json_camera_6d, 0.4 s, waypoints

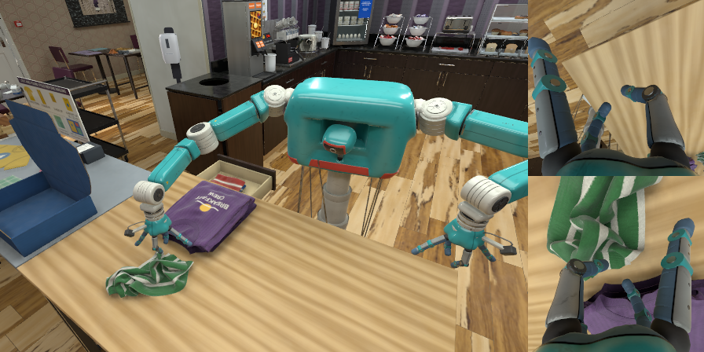R -345 238 953, 2 87 49, 5 -49 87, 31, tips 0 -23 123, 90 0 114, 0 22 124, -94 0 111. L 503 220 747, 2 83 56, -13 55 -82, 24, tips 0 19 123, 95 0 110, 0 -19 123, -96 0 108. Base. Camera 1590, -2 -83 -55
{"right": {"position": [-0.345, 0.238, 0.953], "rotation": [-0.998, -0.005, 0.055, 0.051, -0.487, 0.872], "gripper": 0.031, "thumb": [0.000, -0.023, 0.123], "index": [0.090, 0.000, 0.114], "middle": [0.000, 0.022, 0.124], "ring": [-0.094, 0.000, 0.111]}, "left": {"position": [0.503, 0.220, 0.747], "rotation": [0.991, 0.055, -0.124, -0.133, 0.554, -0.822], "gripper": 0.024, "thumb": [0.000, 0.019, 0.123], "index": [0.095, 0.000, 0.110], "middle": [0.000, -0.019, 0.123], "ring": [-0.096, 0.000, 0.108]}, "base": [0.000, 0.000, 0.000]}

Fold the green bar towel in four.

{"right": {"position": [-0.348, 0.282, 0.981], "rotation": [-0.998, 0.005, 0.062, 0.052, -0.490, 0.870], "gripper": 0.031, "thumb": [0.000, -0.021, 0.124], "index": [0.096, 0.000, 0.109], "middle": [0.000, 0.022, 0.123], "ring": [-0.097, 0.000, 0.109]}, "left": {"position": [0.503, 0.220, 0.747], "rotation": [0.991, 0.055, -0.124, -0.133, 0.554, -0.822], "gripper": 0.025, "thumb": [0.000, 0.019, 0.123], "index": [0.097, 0.000, 0.108], "middle": [0.000, -0.019, 0.123], "ring": [-0.096, 0.000, 0.108]}, "base": [0.000, 0.000, 0.000]}
